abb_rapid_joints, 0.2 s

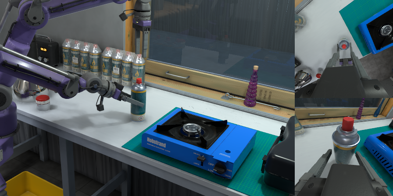R joints -65 48 118 -9 26 1, 309 585 891, 37 78 -50, 90 -43 0, 80. L joints 53 23 71 7 85 10, 317 603 1104, 0 0 -100, 90 -43 0, 44. Torso joints 263. Camera 1064 -556 1503, -48 78 -40, 84 53 4
T_ROB_R: MoveAbsJ [-64.8,48.4,117.8,-9.3,26.4,1.3], vmax, fine, tool0;
T_ROB_R: g_MoveTo 80.0;
T_ROB_L: MoveAbsJ [53.5,22.5,70.8,7.1,84.8,10.4], vmax, fine, tool0;
T_ROB_L: g_MoveTo 44.0;
Set_torso [263.2];

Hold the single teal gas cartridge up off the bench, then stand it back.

T_ROB_R: MoveAbsJ [-64.7,52.5,114.6,-9.1,26.3,1.2], vmax, fine, tool0;
T_ROB_L: MoveAbsJ [53.5,22.5,70.8,7.1,84.8,10.3], vmax, fine, tool0;
